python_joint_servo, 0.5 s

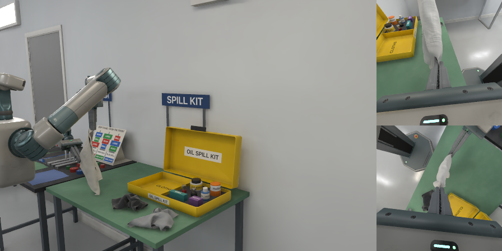R joints 132 19 -105 101 -49 85 -37, 492 -31 406, -5 1 -100, 93 36 -5, 2. L joints 57 58 -59 124 110 -57 -39, 473 110 193, -6 -81 -58, -100 4 4, 3. Torso joints 732. Base. Camera -453 -1617 697, 73 66 -16, 67 -74 -1
right.servo_j([2.297, 0.339, -1.826, 1.760, -0.847, 1.484, -0.651])
right.gripper.move(0.002)
left.servo_j([0.998, 1.017, -1.027, 2.163, 1.928, -0.986, -0.674])
left.gripper.move(0.003)
torso.move(0.732)
base.move(0.000, 0.000, 0.000)

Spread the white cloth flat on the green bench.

right.servo_j([2.257, 0.394, -1.792, 1.835, -0.781, 1.516, -0.770])
right.gripper.move(0.000)
left.servo_j([1.293, 0.974, -1.063, 2.180, 1.993, -1.384, -0.415])
torso.move(0.733)
